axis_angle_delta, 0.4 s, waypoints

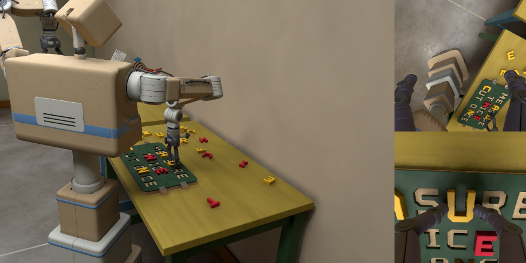R 328 -240 18, 1 0 -100, -71 -70 0, 34, tips 0 -25 146, 0 26 146. L 321 384 403, 0 0 -100, 95 -31 0, 126, tips 0 75 146, 0 -74 147. Base. Camera -952 -719 701, 90 26 -36, 29 -95 5

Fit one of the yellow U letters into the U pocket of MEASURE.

right position: 0.0 0.0 -0.2; gripper: 2.0; thumb: 0.0 0.2 -0.1; index: 0.0 -0.6 -0.1
left position: 0.0 0.0 0.0
base: 0.0 0.0 0.0
